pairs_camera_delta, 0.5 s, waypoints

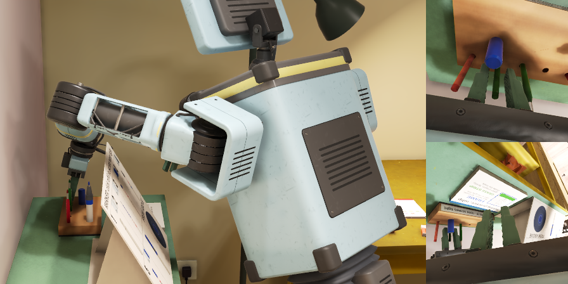R -126 75 1988, -32 89 -33, 88 15 -44, 13. L -397 146 1917, -28 93 25, 11 29 -95, 24. Base. Camera 762, 3 -96 -29

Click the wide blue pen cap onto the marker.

R: position x=+1 y=+0 z=+0 | L: position x=+2 y=-10 z=-3 rotation rx=-0.1 ry=-0.1 rz=+0.3 | base forward=+0 left=+0 turn_left=+0.0
